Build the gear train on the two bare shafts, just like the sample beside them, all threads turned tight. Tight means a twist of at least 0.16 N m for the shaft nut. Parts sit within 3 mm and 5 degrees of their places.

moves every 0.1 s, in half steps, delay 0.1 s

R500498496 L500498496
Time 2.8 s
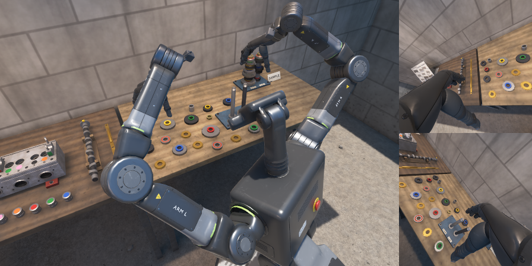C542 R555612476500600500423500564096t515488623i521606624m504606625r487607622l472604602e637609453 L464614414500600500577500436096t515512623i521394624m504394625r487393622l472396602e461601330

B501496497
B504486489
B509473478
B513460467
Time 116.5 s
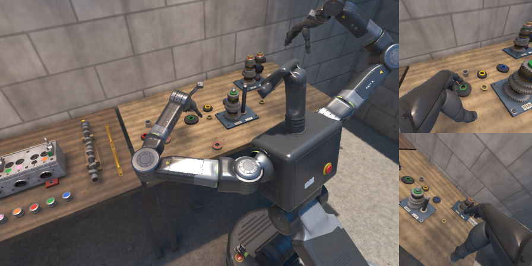C542 R608612516500600500442500581096t515488623i521606624m504606625r487607622l472604602e682609474 L487676485545587521543500410049t515497625i515409625m506456574r490460566l479461560e454652378

L401538451
L401540451
L401540451e505516446
L404544452e506514451
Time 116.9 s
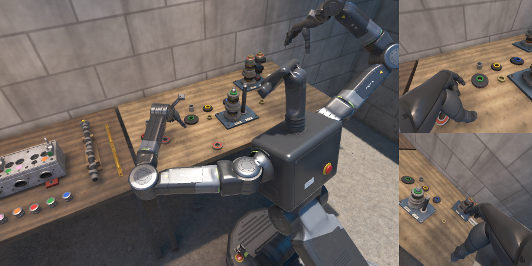C542 R608612516500600500442500581096t515488623i521606624m504606625r487607622l472604602e682609474 L468684477545587521543499410049t515497625i515409625m506456574r490460566l479461560e454657366

L407550452e506516458
L423556460e505520469
L444558472e504518479
L471548484
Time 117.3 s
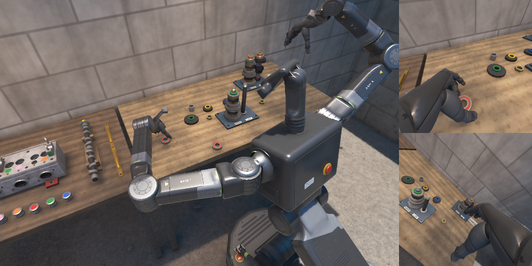C542 R608612516500600500442500581096t515488623i521606624m504606625r487607622l472604602e682609474 L452695469545586521543499410049t515497625i515409625m506456574r490460566l479461560e455661360

L490526493
hold
hold
hold
hold
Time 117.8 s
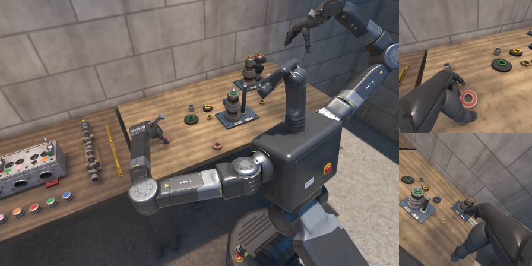C542 R608612516500600500442500581096t515488623i521606624m504606625r487607622l472604602e682609474 L451698469545587521543500410049t515497625i515409625m506456574r490460566l479461560e455661359

hold
L502496499
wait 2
L501508502t500496500i500505500
L501520502
L502528499t500496500i500504500
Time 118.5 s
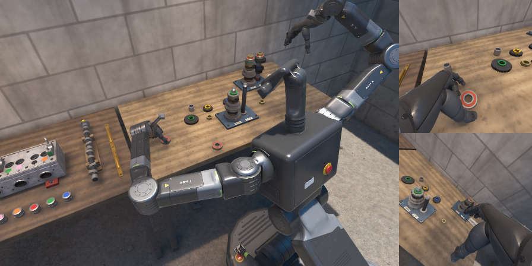C542 R608612516500600500442500581096t515488623i521606624m504606625r487607622l472604602e682609474 L451699469545587521543500410046t515495625i515412625m506456574r490460566l479461560e455662360

L502522499t500497500i500503500
L502512499t501491500i501509500m500500498r500500498l500499498
Lt500499500i500502500m500500501r500501500l500499500
Li500498500m500500501r500500501l500500501
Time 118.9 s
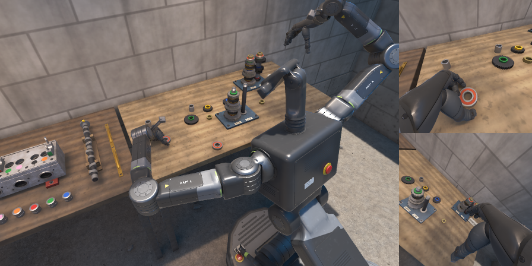C542 R608612516500600500442500581096t515488623i521606624m504606625r487607622l472604602e682609474 L451703469545587521543500410036t515488625i516419626m506456573r490460565l479461559e455663360

Lr500500501
hold
Lt500496500i500505500
Li500505500
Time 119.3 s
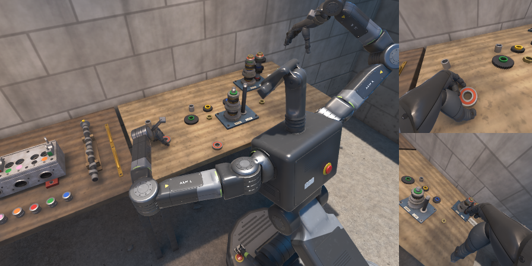C542 R608612516500600500442500581096t515488623i521606624m504606625r487607622l472604602e682609474 L451703469545587521543500410040t515491625i515417626m506456574r490460566l479461560e455663360

Lt500495500i500505500
Lt500496500i500505500
Li500505500
Lt500497500i500499500
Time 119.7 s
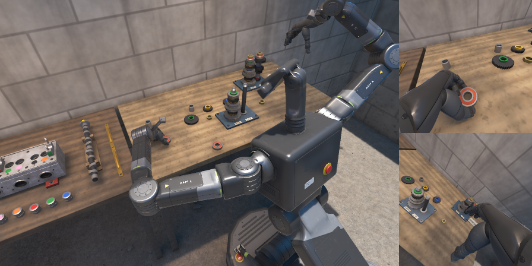C542 R608612516500600500442500581096t515488623i521606624m504606625r487607622l472604602e682609474 L451703469545587521543500410032t515486625i515422626m506456574r490460566l479461560e455663360

Li500504499l500500499
Lt501489498i501513498m500500497r500500498l500500498
Lt502481497i502521496r500500497l501500497
Lt502479496i502521496m500500497r500500497
L502494499t502477495i503522495m500500497r500500497l501499497
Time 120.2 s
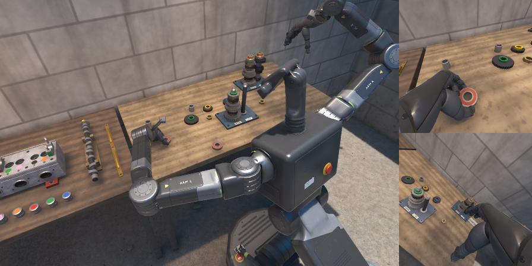C542 R608612516500600500442500581096t515488623i521606624m504606625r487607622l472604602e682609474 L451703469545587521543500410029t515484624i515424625m506456571r490460563l479461557e455663360

L502486499m500500497r500500497
L507466502i502522495m500500497r500500497l500500498
L522438509500504500500t502478496m500500497r500500497l500500498
L543418521501508502500
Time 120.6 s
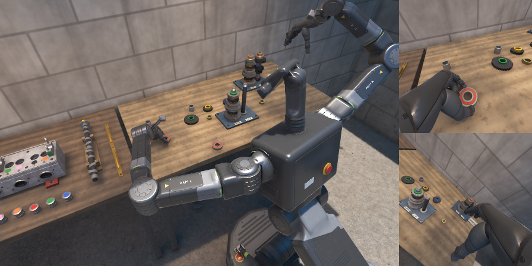C542 R608612516500600500442500581096t515488623i521606624m504606625r487607622l472604602e682609474 L452698470545587521543500410029t515484624i515424625m506456568r490460560l479460554e455662360

L567412533500512500500m500500497r500499497l500499498
L584416542500516500500e493472548
L592424546500518500500m500500497l500499498e493470555
L596430548500516500500e495470561
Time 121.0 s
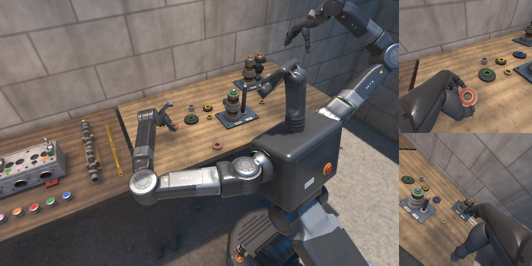C542 R608612516500600500442500581096t515488623i521606624m504606625r487607622l472604602e682609474 L466683477547587517534500406029t515484624i514424625m506456564r490459557l479459552e454657368

L599432549502514499500m500499498r499499499l500499499e498474564
L597432547502510499500e502468566
L599432546
L599432546r500498499
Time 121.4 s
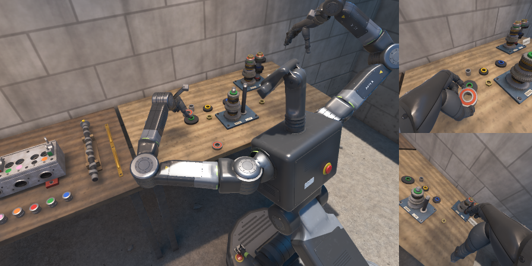C542 R608612516500600500442500581096t515488623i521606624m504606625r487607622l472604602e682609474 L485670486548587514527500404030t515484624i514424625m506455562r490458556l478458551e454651381

L599432546500496500500
L596434546500492500500
L599434546500490500500e527442577
L601438545500488500500e533438575
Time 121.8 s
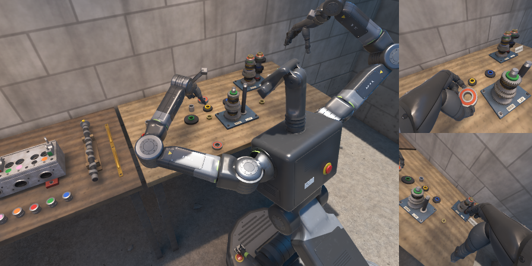C542 R608612516500600500442500581096t515488623i521606624m504606625r487607622l472604602e682609474 L505658495548587515531500405030t515484624i514424625m506455562r490457556l478458551e458642395

L603442545502486499500e543434578
L606452546502486499500
L610464548502486499500
L602484544500488500500
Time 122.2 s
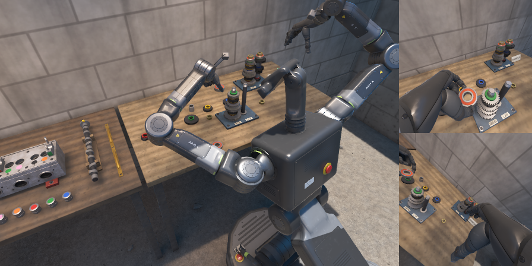C542 R608612516500600500442500581096t515488623i521606624m504606625r487607622l472604602e682609474 L525649504546586519539500408030t515484624i514424625m506455562r490457556l478458551e467630410

L589502536501490502500
L558510521
L529506509
Le505494504
